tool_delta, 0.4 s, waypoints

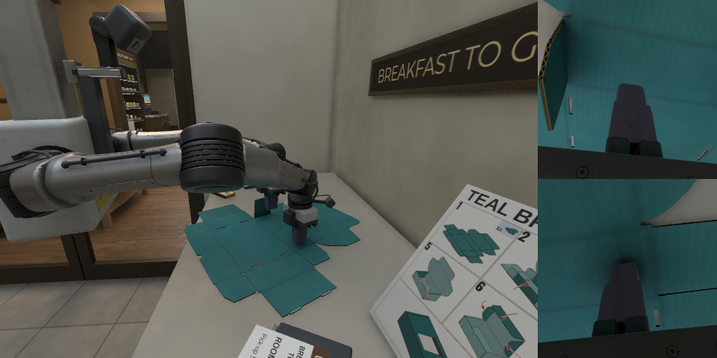R 84 384 639, 0 100 0, 53 0 -85, 0. L 3 337 766, 0 100 0, 53 0 -85, 0. Base. Camera 408, 0 30 95, 100 2 0

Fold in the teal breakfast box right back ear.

R499588498500500500500 L500498551500500500500 B500500500
